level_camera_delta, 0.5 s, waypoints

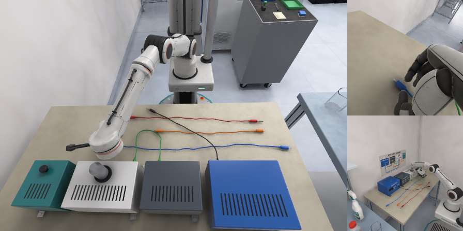R -365 689 347, -31 95 -5, -18 -1 98, 12, tips 24 43 155, 24 91 157, 9 62 105, -14 57 94, -30 56 84. Base. Camera 1564, -5 81 58, 100 6 0

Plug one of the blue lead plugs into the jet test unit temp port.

R492530510504493481502t500498500i499501500m500500500r500500499l500500500 B500500500
